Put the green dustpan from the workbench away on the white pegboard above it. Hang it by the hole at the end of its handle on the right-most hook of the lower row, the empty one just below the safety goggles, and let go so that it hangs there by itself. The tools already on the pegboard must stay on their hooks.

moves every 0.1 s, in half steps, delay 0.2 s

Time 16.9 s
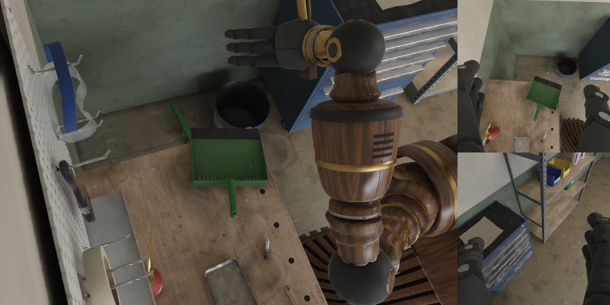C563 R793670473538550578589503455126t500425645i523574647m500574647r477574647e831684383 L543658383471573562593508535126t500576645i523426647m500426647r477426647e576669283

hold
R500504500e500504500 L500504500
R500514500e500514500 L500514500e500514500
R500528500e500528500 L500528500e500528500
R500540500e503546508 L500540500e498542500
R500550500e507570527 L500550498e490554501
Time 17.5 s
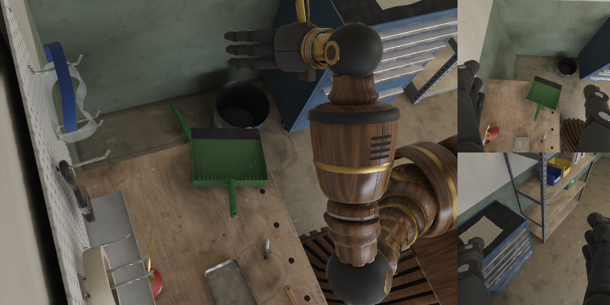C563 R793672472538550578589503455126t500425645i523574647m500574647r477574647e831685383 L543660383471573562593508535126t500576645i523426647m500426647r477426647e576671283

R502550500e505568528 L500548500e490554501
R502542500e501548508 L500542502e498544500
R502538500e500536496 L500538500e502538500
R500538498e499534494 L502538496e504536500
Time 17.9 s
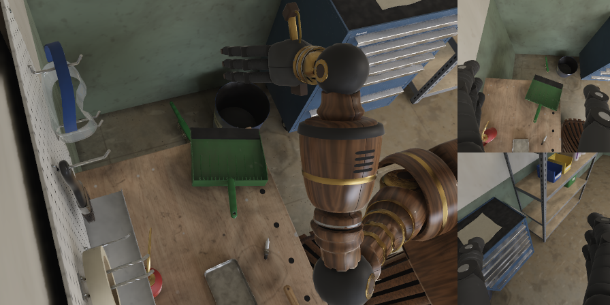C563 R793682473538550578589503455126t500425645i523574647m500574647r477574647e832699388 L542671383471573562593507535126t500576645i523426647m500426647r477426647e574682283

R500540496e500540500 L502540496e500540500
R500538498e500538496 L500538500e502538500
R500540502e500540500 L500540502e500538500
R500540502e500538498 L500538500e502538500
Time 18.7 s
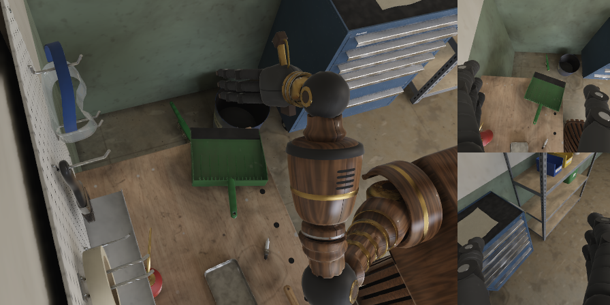C563 R793700473538550578589503455126t500425645i523574647m500574647r477574647e832716387 L543688383471573562593508535126t500576645i523426647m500426647r477426647e575699283

hold
hold
hold
R500500500
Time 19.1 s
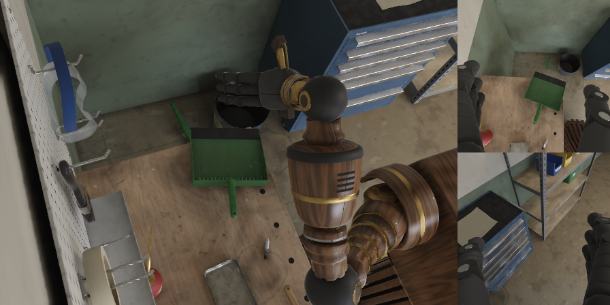C563 R793701472538550578589503455126t500425645i523574647m500574647r477574647e831715383 L543689383471573562593508535126t500576645i523426647m500426647r477426647e576701283

L500518504494500499500t500491500i500509500m500509500r500509500
L502552516483502494500t500488500i500512500m500512500r500512500
L501580528473504491500t500489500i500511500m500511500r500511500
L501596532469506489500t500491499i500511499m500511499r500511499
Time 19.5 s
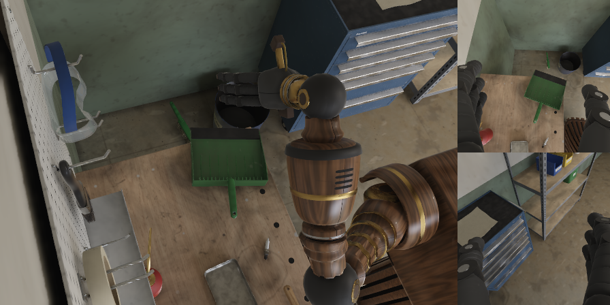C563 R793701472538550578589503455126t500425645i523574647m500574647r477574647e831715383 L543692383472576559594508534122t500571646i523432647m500432647r477432647e576701283

L503602530467506489500t500493500i500511500m500511500r500511500
L504602524465506491500t500494500i500511500m500511500r500511500
L506602519465506491500t500494500i500512500m500512500r500512500
L506602518467506489500t500493499i500512500m500512500r500512500
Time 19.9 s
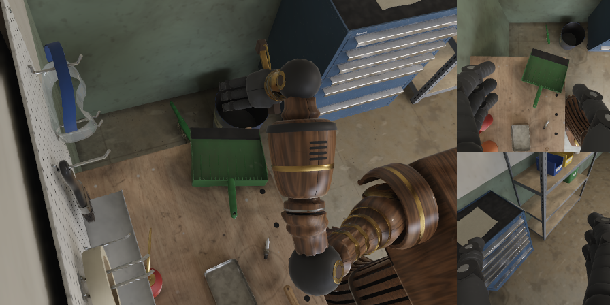C563 R793701473538550578589502455126t500425645i523574647m500574647r477574647e831715383 L543714390481590540596508528096t500560645i523446647m500446647r477446647e570702290

L506604516469504489500t500492499i500505500m500505500r500505500
L506604516469504489500t500491500i500505500m500505500r500505500
L505604512469506491500t500490500
L505604508469506491500t500499500i500502500m500502500r500502500
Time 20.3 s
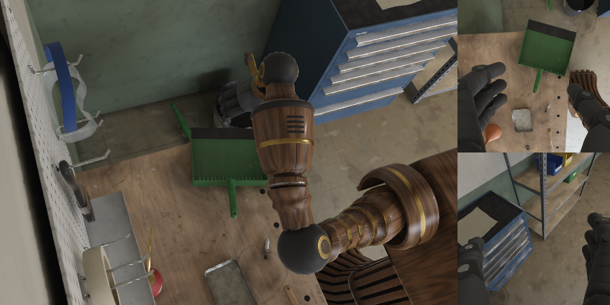C563 R793701472538550578589503455126t500425645i523574647m500574647r477574647e831715383 L545737393490598517597506523078t500552645i523457647m500457647r477457647e564701300

L506604503471506489500t500489499i500508499m500508499r500508499
L508604497471506489500t500496500i500501500m500501500r500501500
L509606493471506491500t500496500i500499500m500499500r500499500
L509606491473506491500t500499500
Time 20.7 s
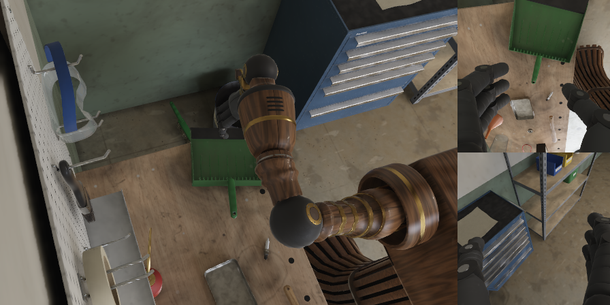C563 R793701473538550578589503455126t500425645i523574647m500574647r477574647e831715383 L546761394498600493599503517064t500544645i523462646m500462646r477462646e561699312

L509604487473506491500
L508602483473508491500
L510602479475508490500
L510602477475506490500
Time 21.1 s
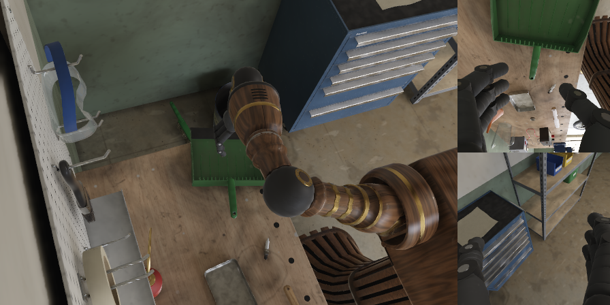C563 R793701472538550578589503455126t500425645i523574647m500574647r477574647e831715383 L548784391505596471599499512065t500542645i523460646m500460646r477460646e558698326

L510596475477506490500
L508584477479506492500
L506558481485504493500
L505526491
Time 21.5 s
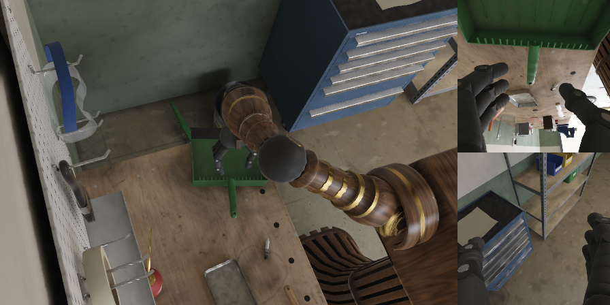C563 R793701473538550578589503455126t500425645i523574647m500574647r477574647e831715383 L551806385510588453599493508065t500542645i523460646m500460646r477460646e557701345

hold
hold
hold
hold
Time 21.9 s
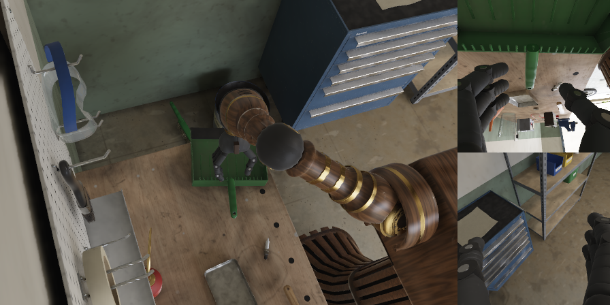C563 R793701473538550578589503455126t500425645i523574647m500574647r477574647e831715383 L551812384511585449599491507065t500542645i523460646m500460646r477460646e557703352

hold
L498498500
L498498500
hold
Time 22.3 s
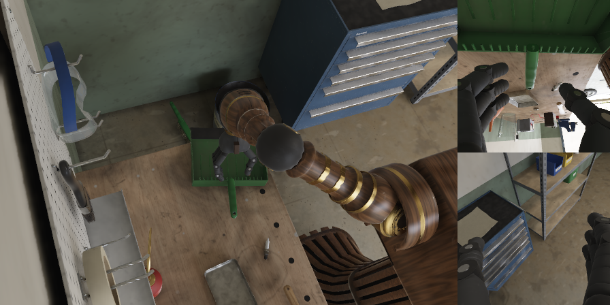C563 R793701473538550578589503455126t500425645i523574647m500574647r477574647e831715383 L551812384511585449599491507065t500542645i523460646m500460646r477460646e557703352

hold
hold
L505522469484502500500t500496500i500504500m500504500r500504500
L508546439468504499500t500495500i500505500m500505500r500505500
L507558435464504498500t500495500i500505500m500505500r500505500
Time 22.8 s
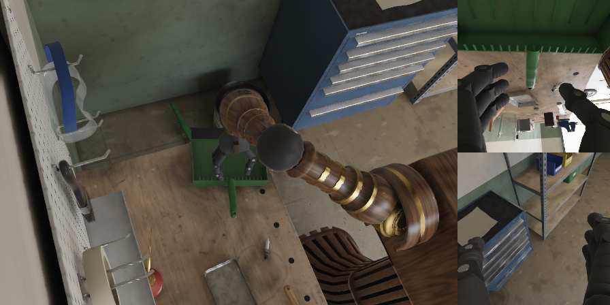C563 R793701473538550578589503455126t500425645i523574647m500574647r477574647e831715383 L551811384511585449599491507065t500542645i523460646m500460646r477460646e557703352

L503556447468504497500t500495500i500505500m500505500r500505500
L502542462480504500500t500495500i500505500m500505500r500505500
L501526474492502501500t500495500i500505500m500505500r500505500
L502514482t500499500i500501500m500501500r500501500
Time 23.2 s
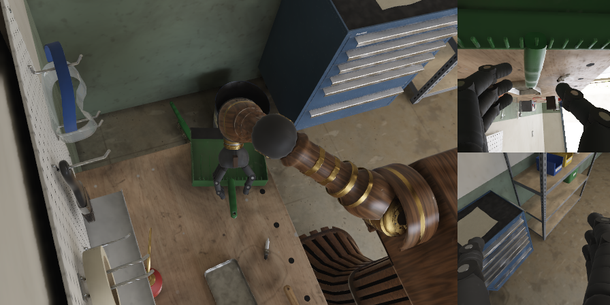C563 R793701473538550578589503455126t500425645i523574647m500574647r477574647e831715383 L552823371511570429599491506055t500538645i523465646m500465646r477465646e556711364

L501508488t500491498i500504499m500504499r500504499
L502504496t500497500i500501500m500501500r500501500
L500502500t500493499i500504500m500504500r500504500
Lt500501501i500500501m500500501r500500501
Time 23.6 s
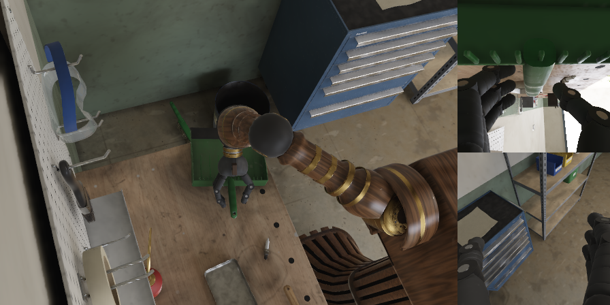C563 R793701472538550578589503455126t500425645i523574647m500574647r477574647e831715383 L553827366510567427599491505046t500533645i523469646m500469646r477469646e555714365

Lt500497500i500503500m500503500r500503500
Lt500496501i500505500m500505500r500505500
hold
Lt500496500i500505500m500505500r500505500
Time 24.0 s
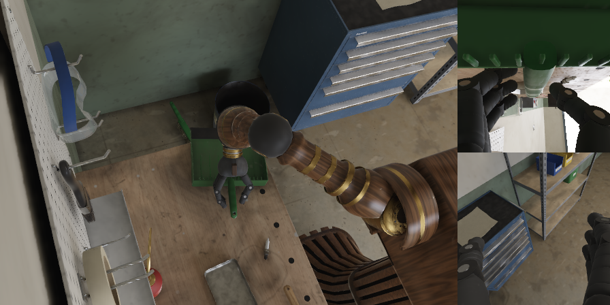C563 R793701473538550578589503455126t500425645i523574647m500574647r477574647e831715383 L553827366510567427599491505041t500529645i523471647m500471647r477471647e555714365

Lt500495500i500505500m500505500r500505500
Lt500495500i500505500m500505500r500505500
Lt500495500i500505500m500505500r500505500
Lt500495500i500505500m500505500r500505500
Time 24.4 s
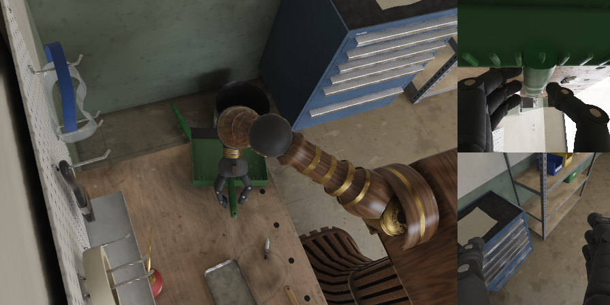C563 R793701473538550578589503455126t500425645i523574647m500574647r477574647e831715383 L553827366510567427599491505029t500524645i523478647m500478647r477478647e555714365

Lt500495500i500505500m500505500r500505500
Lt500499500i500505500m500502500r500505500
Li500500499m500500499r500505500
Li500499500r500505500
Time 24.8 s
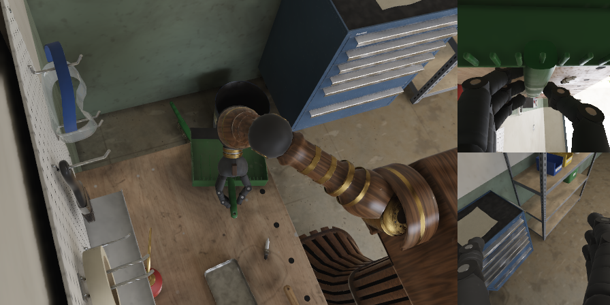C563 R793701472538550578589503455126t500425645i523574647m500574647r477574647e831715383 L553827366510568427599491505020t500520645i523483647m500482647r477484647e555714365

Lt500487495i500506498m500507498r500505498
Lt500476489i500513495m500512496r500510495
Lt500476489i500513496m500512496
L500492500m500512496
L500484500t500478490r500507497
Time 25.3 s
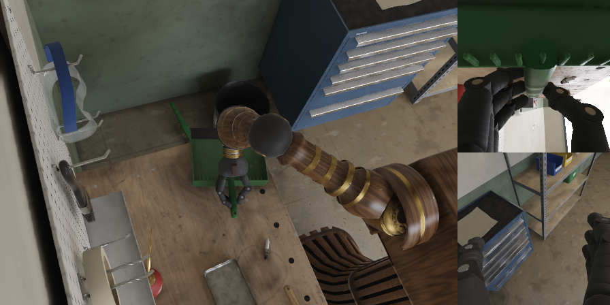C563 R793701473538550578589503455126t500425645i523574647m500574647r477574647e831715383 L553827366510567427599491505017t500518645i523485646m500484646r477488646e555714365

L500474500
L502464500i500512495r500507498
L502456500t500477489i500513494m500513495r500508497
L500456500t500474487i500516493m500515494r500510497
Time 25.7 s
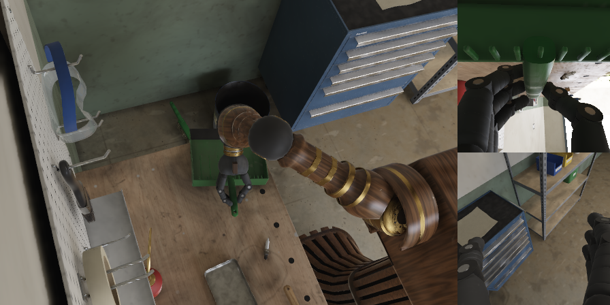C563 R793701473538550578589502455126t500425645i523574647m500574647r477574647e831715383 L553823366510567427599492505017t500518645i523484647m500484646r477488645e555713362

L500472500t500472486i500518492m500517494r500511497
L500490500t500471484i500519491m500518493r500512496
Lt500472485
hold
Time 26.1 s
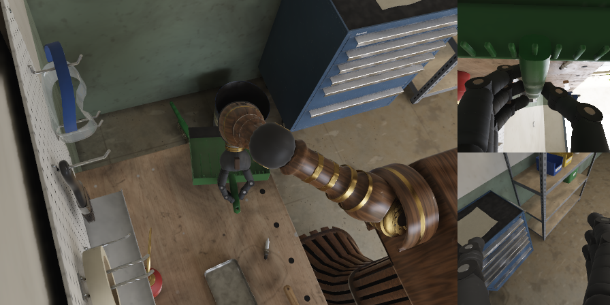C563 R793701472538550578589503455126t500425645i523574647m500574647r477574647e831715383 L553816366510567426599491505016t500517644i523484647m500483646r477488645e555710356

L500498500504500500500
R502492498e500494500 L502490500e497492490
R502478498e500480500 L502478500e499478494
R502464498e500466500 L500464500e500464496
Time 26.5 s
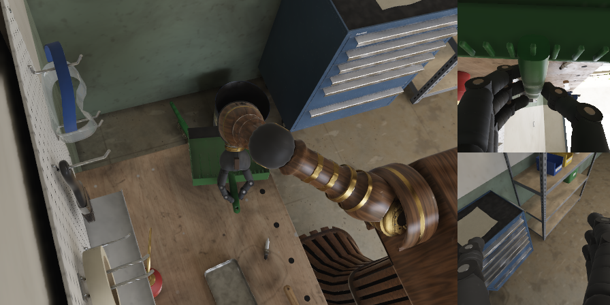C563 R793701473538550578589503455126t500425645i523574647m500574647r477574647e831715383 L553816366510567427599491505016t500517644i523484647m500483646r477488645e554710356

R500454500e497448490 L500452500e499456492
R500446500e492430477 L500444500504500502500e499452486
R500448498e494438482 L500448498e499454488
R500452496e497452494 L500452498e499456494
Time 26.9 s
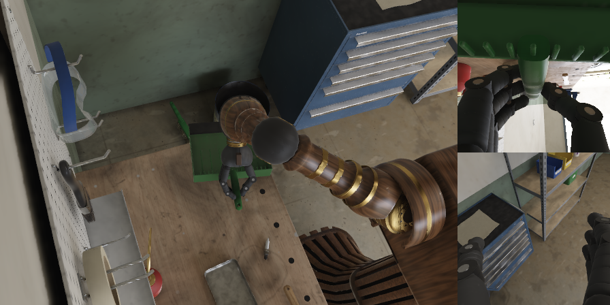C563 R793692473538550578589502455126t500425645i523574647m500574647r477574647e830707382 L553807366510567427599491505016t500517644i523484647m500483646r477488645e555703356

R500458500e502462504 L500456500e500458498
R502460502e502464504 L500456502e500458498
R502460502e500462502 L502458502i500520491m500519492r500511497e500460498
R502458500e500458500 L502458500e500460496
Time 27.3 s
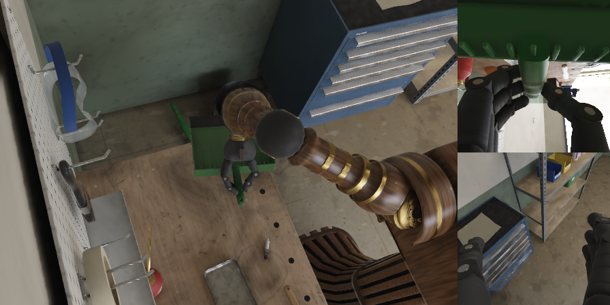C563 R793682472538550578589503455126t500425645i523574647m500574647r477574647e830695380 L553797366510568427599492505016t500517644i523484647m500483646r477488645e554692354

R500458496e500460500 L500458498e500460496
R500462496e503470510 L500462498e498462500
R502472498e509492527 L500472498e499466506
R502488502e506500521 L500484500
